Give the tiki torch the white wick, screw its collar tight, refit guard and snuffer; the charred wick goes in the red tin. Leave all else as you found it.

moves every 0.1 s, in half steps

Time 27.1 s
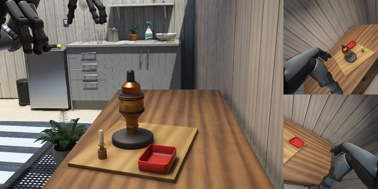C515 R441513393499600500592501461096t517487622i529606624m506607625r482607621e371489330 L450503522499600499407500538096t517513622i529394623m506393625r482393621e369518556

hold
B505500495
B518500485
B531499472
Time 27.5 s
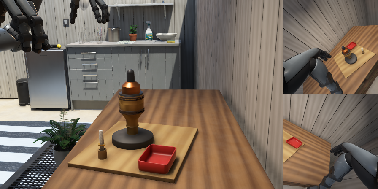C515 R443512389500600500591500459096t517487622i529606624m506607625r482607621e372489328 L454503518500600499408501540096t517513622i529394623m506393625r482393621e374518554

R512506490 L514504490 B536499467
B530499473
B515500488
R486492510 L484494511
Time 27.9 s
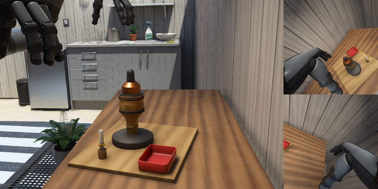C515 R453515373498600501588502453096t517487622i529606623m506607625r482607621e374489320 L474504501498600500411498546096t517513622i529394623m506393625r482393621e394518545

hold
hold
hold
hold
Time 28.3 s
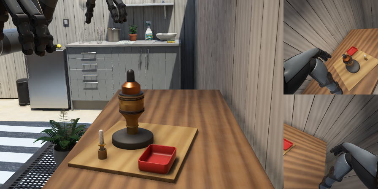C515 R448512378500600500589500454096t517487622i529606623m506607625r482607621e374489321 L468503506500600499411501546096t517513622i529394623m506393625r482393621e392518546

hold
hold
hold
hold
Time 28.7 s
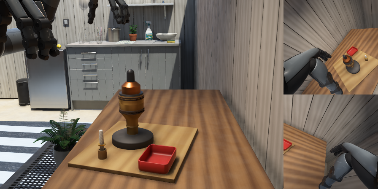C515 R450513376499600500588501453096t517487622i529606623m506607625r482607621e374489320 L470503504499600499411500546096t517513622i529394623m506393625r482393621e393518545

L514522477500496500500t500498501i500502501m500502500r500502500
L536548451500490500500t500493502i499507501m500508500r501508500
L546562435500486500500t500489501i499511501m500512500r501512500
L547568429500486500500t500489501i499512500m500512500r501512500
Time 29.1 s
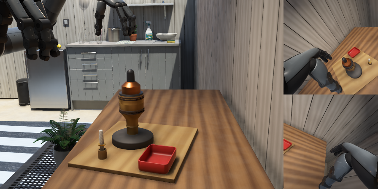C515 R450513376499600500588501453096t517487622i529606623m506607625r482607621e374489320 L478514494499600500408499539084t517504624i528404625m506403625r483403621e394518545

L546572427499484498500t500488500i499511500m500512500r501512500
L547572429499484498500t500489500i499512500m500512500r501512500
L543568432499486498500t500489500i499512500m500512500r501512500e524464489
L540560441499488498500t500488500i499511500m500512500r501511500e523460487
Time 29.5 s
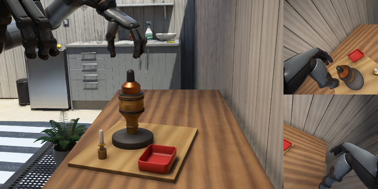C515 R450513376499600500588501453096t517487622i529606623m506607625r482607621e374489320 L488529479499600500404499528055t517490624i527419625m506418625r484418621e399511543

L525538462499492498500t500491500i500505500m500505500r500505500
L508514485t500498500i500503500m500504500r500504500
Lt500498500
Lt500498500i500503500
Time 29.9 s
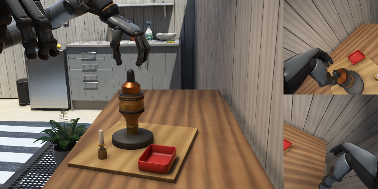C515 R450513376499600500588501453096t517487622i529606623m506607625r482607621e374489320 L490532476500600500403500525044t517484624i526424625m506424625r485424621e401507542

L500500500t501488498i499508499m500504499
Lt500498500i500502500m500501500
Lt499502500i500498500m500499500
hold
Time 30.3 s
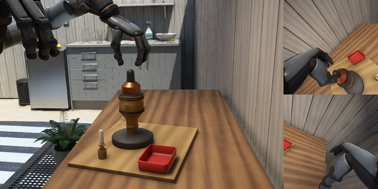C515 R450513376499600500588501453096t517487622i529606623m506607625r482607621e374489320 L490532476500600500403500525039t517481624i526426625m506425624r485424621e401507542

L501512502t500496500i500505500m500505500r500505500
L503534503498498501500t500495500i500505500m500505500e499516502
L504548505i500505500m500505500r500505500e497520503
L502548501t500496500i500505500m500505500r500505500e495516504
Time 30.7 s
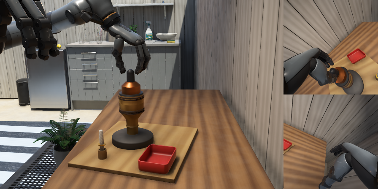C515 R450513376499600500588501453096t517487622i529606623m506607625r482607621e374489320 L491539476500600499403500525031t517477624i526430625m506429624r485429621e400510543

L500538500t500496500m500505500r500505500
Lt500496500i500505500m500505500r500505500
Lt500496500i500505500m500505500r500505500
Lt500496500i500505500m500505500r500505500
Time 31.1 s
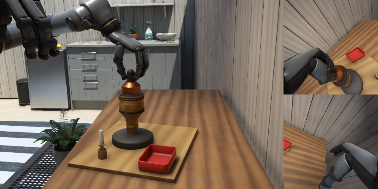C515 R450513376499600500588501453096t517487622i529606623m506607625r482607621e374489320 L491543476500600499403500525020t517473624i525437625m506436625r486436621e400511543

L500500500t500496500i500505500m500505500r500505500
Lt500498500i500501500m500500499r501506500
Lt500494498i500502499m500500499
Lt501490497i500504498m500501499
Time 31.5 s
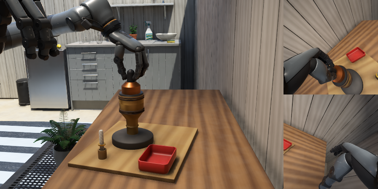C515 R450513376499600500588501453096t517487622i529606623m506607625r482607621e374489320 L491543476500600499403500525018t517471624i525438625m506437624r486442621e400511543

Lt501489497i500506498m500503499
L500488500m500504499r500501500
L500464500
L501452504
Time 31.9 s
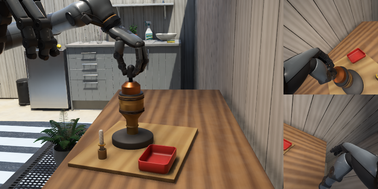C515 R450513376499600500588501453096t517487622i529606623m506607625r482607621e374489320 L491540476500600499403500524016t516470623i525438625m506437624r487443621e400511543

L502456508
L505478519
R500500500 L511508539
L516538558
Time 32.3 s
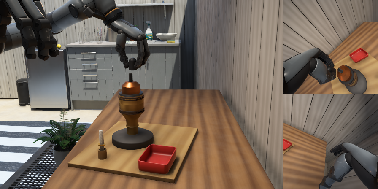C515 R450513376499600500588501453096t517487622i529606623m506607625r482607621e374489320 L492537483500600499403500525016t516471623i525438625m506437624r487443621e400512543

L520562573e472522510
L521578575e468522511
L519590567e474530509
L514600552e480540503
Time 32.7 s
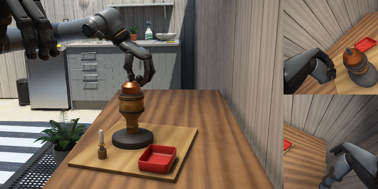C515 R450513376499600500588501453096t517487622i529606623m506607625r482607621e374490320 L497555498500600499403500525016t516471623i525438625m506437625r487443621e393518545

L510608537
L507614525
L504616515
L502606508
